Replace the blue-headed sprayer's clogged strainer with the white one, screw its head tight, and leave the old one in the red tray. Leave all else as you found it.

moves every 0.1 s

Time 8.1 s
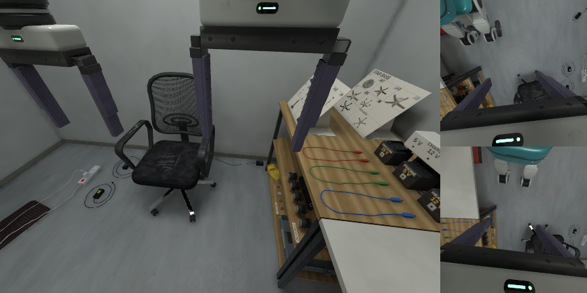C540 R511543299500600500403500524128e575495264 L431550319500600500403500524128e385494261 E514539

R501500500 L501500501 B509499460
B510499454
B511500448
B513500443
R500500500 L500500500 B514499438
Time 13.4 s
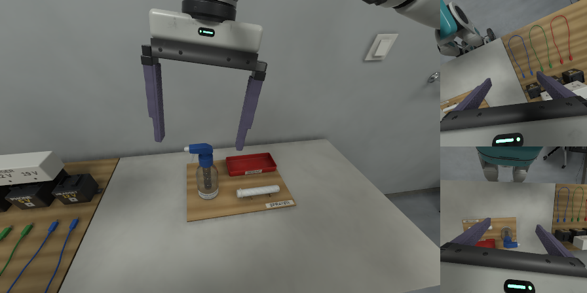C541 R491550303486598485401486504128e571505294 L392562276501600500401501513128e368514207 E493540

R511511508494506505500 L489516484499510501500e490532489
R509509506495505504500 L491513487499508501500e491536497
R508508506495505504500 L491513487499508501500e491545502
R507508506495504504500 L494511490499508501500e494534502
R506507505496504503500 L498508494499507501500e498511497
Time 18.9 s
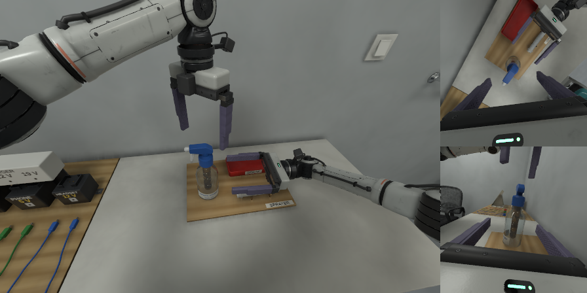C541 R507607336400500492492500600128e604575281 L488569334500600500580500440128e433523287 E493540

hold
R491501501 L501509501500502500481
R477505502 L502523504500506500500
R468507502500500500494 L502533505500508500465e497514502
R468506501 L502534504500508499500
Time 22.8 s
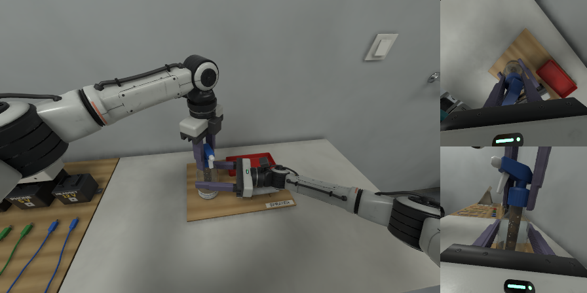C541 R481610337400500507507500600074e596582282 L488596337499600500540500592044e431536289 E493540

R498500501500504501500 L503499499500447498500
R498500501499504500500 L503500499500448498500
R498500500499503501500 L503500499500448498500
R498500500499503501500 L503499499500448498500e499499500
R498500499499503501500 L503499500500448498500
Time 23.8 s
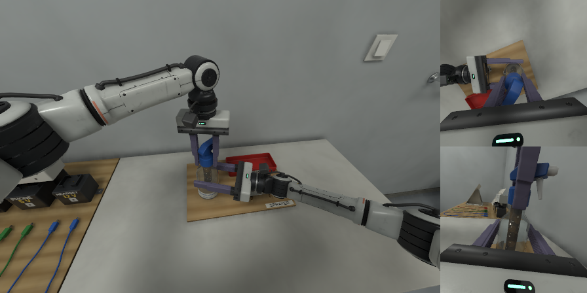C541 R481610338402500521521500598074e599585277 L488597336499600499400499497044e431537289 E493540

R498500499499503500500 L501500501501448499500
R498500499500503501500 L500499500501448500500
R498500499500503501500 L500499501501448500500
R499500500500503500500 L500500501501448500500e498496499
R500500500500503500500 L500500501501447500500
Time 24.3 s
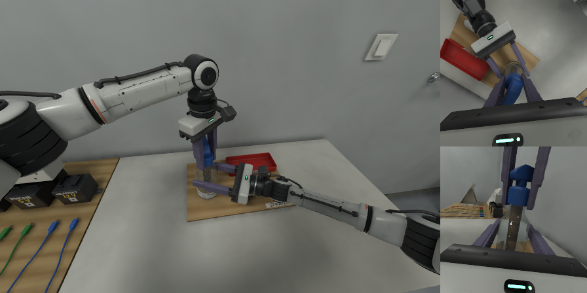C541 R480610339404500527527500596074e600587274 L488596336500600499449499414044e431535289 E493540

R500500500500503500500 L500500500501447500500
R500500500500503500500 L500500500500451500500
R500500500499502500500 L500500500500467500500
L500500499500484500500
R500500500500501500500 L500500499500491500500
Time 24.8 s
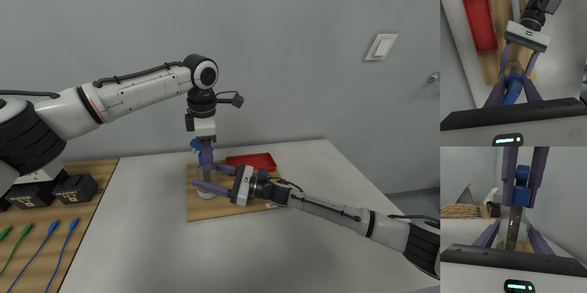C541 R481610339405500530530500595074e600588272 L489596336500600500519500402044e431536289 E493540

L500500500500493500500
L500500500500493500500
L500500500500492500500
R500500501500501500500 L500500500500492500500
L500500500500493500500
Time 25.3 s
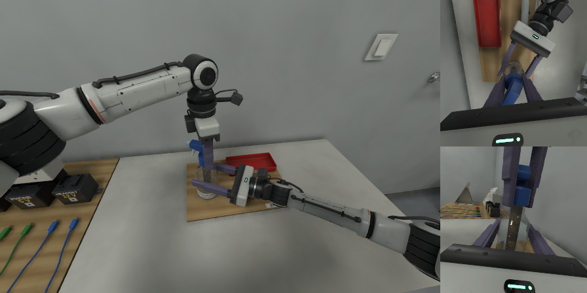C541 R481610339405500532532500595074e601589272 L489596336500600500533500406044e431536289 E493540

L500500499500493500500e500495500
L500500499500492500500
R500500501499501500500 L500500499499492500500
L504501497499495500500e505487500
R500500501500501500500 L505501495499495501500e509459495
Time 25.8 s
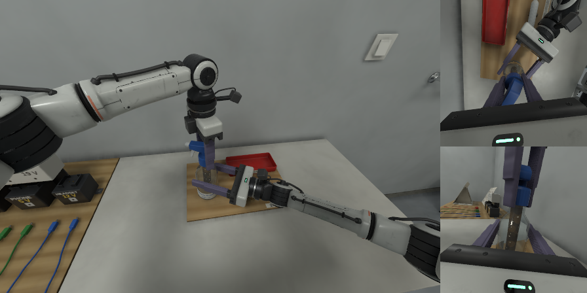C541 R481610339405500532532500595074e601589271 L489596336500600500545500411044e431532289 E493540

L501501498499493500500e511450491
L498501500499494499500e507470493
hold
hold
L500500499499500501540
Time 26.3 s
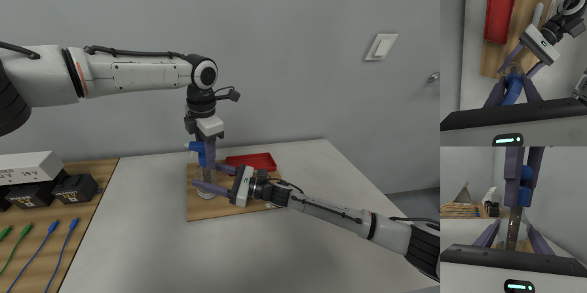C541 R481610339406501533533500594074e601589272 L489596337501600501552500414044e433518286 E493540

L500500499499500501540
L500500499499500500540
L500500499500500500540
L499500500500500500540
L499500500500500500540
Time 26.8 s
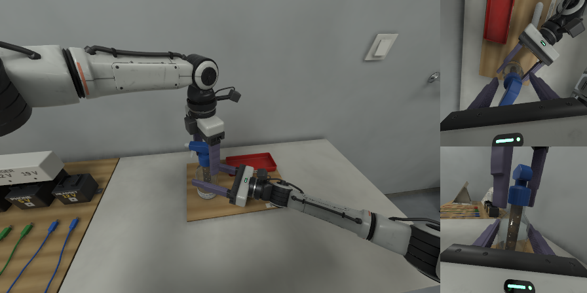C541 R481610339406501533533500594074e601589272 L488596336500600500552500414098e433518286 E493540

L500500500500500500530
hold
L500500501500501500500
R499500500500499501500 L500500500500516500500
R499500499500498501500 L500500500500538501500
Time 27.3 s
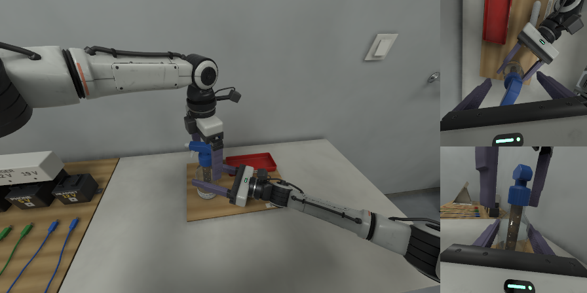C541 R481610339405500532532500595074e601589272 L489596336500600500543500410128e433519286 E493540

R499500499500497500500 L500500500500550501500e500505502
R499500499500496500500 L500500500500552500500
R500500499500496501500 L500500500500552500500
R500500499500496500500 L499501501500552500500e499504501
R499500499500497500500 L500500500499552500500
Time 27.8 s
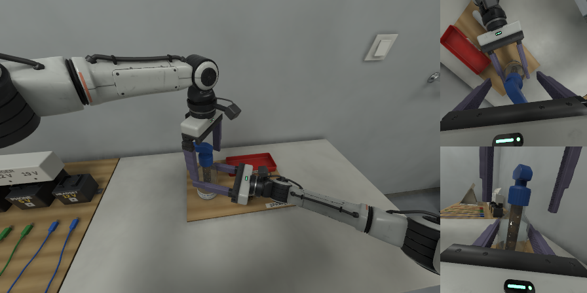C541 R480610338403501526526500597074e600586275 L488596336500600500448500415128e432522287 E493540

R500500500501497501500 L500500500500552500500
R499500499501496501500 L500500500500552500500
R499500500500496500500 L500500500500552501500e500503500
R500500500500496500500 L500501500500552501500
R500500499500497500500 L500500500500553500500
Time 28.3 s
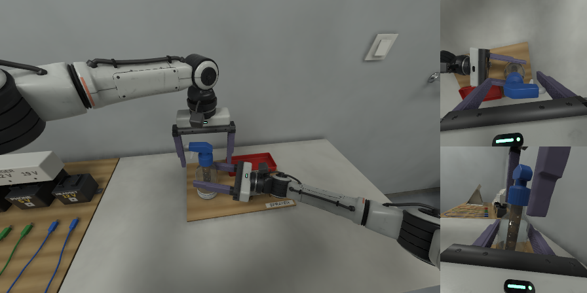C541 R480610338402500519519501598074e599584278 L489596336500600500400500499128e431525288 E493540

R500500499501497500500 L500500501500552500500e500504501
R500500499500496501500 L500500500500552500500
R500500499500496501500 L500500500500552500500
R499500499500497500500 L500500500500552500500e499502500
R499500499501497500500 L500500500501552501500
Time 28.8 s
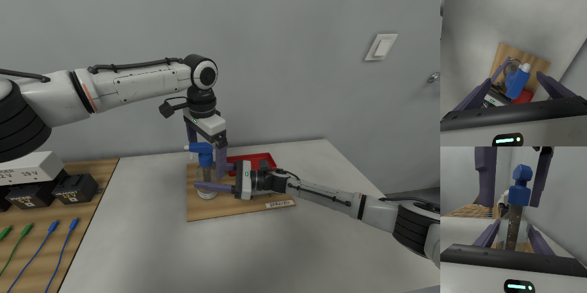C541 R480610337401501513513501599074e597583280 L488596336500600499446501584128e431528288 E493540

R500500499501496501500 L501500500501553501500
R500500499500496500500 L500500500500553500500e500504501
R500500500500496500500 L500500501500552500500
R500500500500497500500 L500500501500552500500e500502500
R500500499500497500500 L500500500500552500500
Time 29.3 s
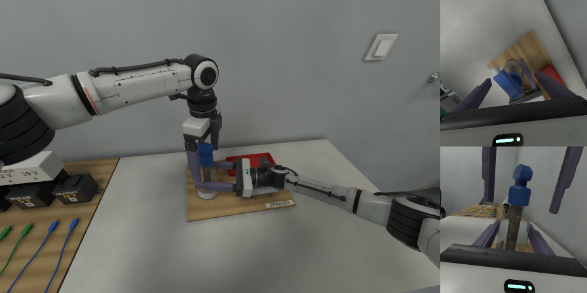C541 R480610337400500505505501600074e595582282 L489596336500600500543500590128e431530288 E493540

R500500499501496500500 L500500500500552500500
R499500499501496501500 L500500500500552500500e500500500
R499500499500496501500 L500500500500552500500
R500500499500497500500 L500500500501552500500
R500500499500497500500 L500501500501552500500
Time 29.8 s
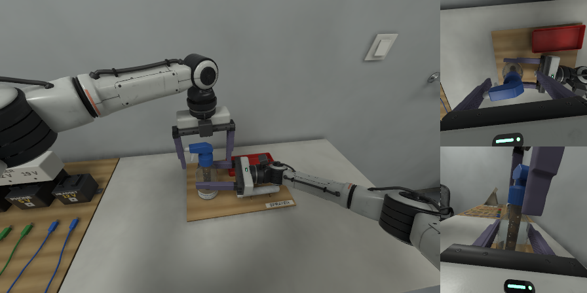C541 R480610336400500498498500600074e593581284 L489596336500600500599500512128e431531289 E493540

R500500499500496500500 L500500500500552501460e501501500
R500500499500496501500 L500500500500552501460
R500500500500497501500 L500500501500552500460
R499500500501498500500 L500500500500536500500
L500500500500514500460
